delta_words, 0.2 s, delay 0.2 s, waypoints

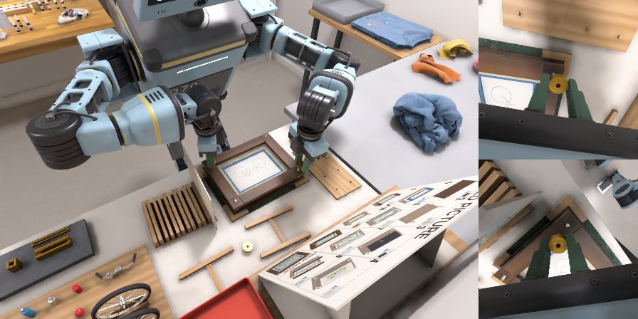R -92 630 554, 0 100 1, -5 -1 100, 24. L 175 629 533, 0 100 0, 46 0 -89, 26. Base. Camera 706, -1 75 66, 100 1 0

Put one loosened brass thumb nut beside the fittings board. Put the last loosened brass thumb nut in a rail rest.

R right 57 up 6 near 81 cw 38 close 7 L right 31 up 5 near 37 cw 14 close 9 B500500500
